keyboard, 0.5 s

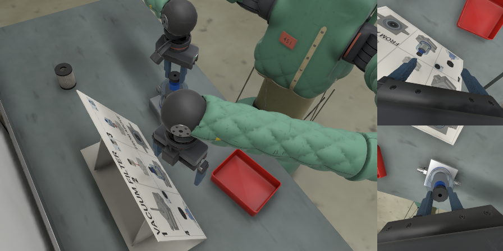R 22 715 668, 0 100 0, -91 0 41, 36. L 35 689 358, 0 100 0, 80 0 -60, 110. Camera 897, 7 82 56, 100 -9 0

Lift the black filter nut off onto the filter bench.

R> r5 q2 x36 L> d1
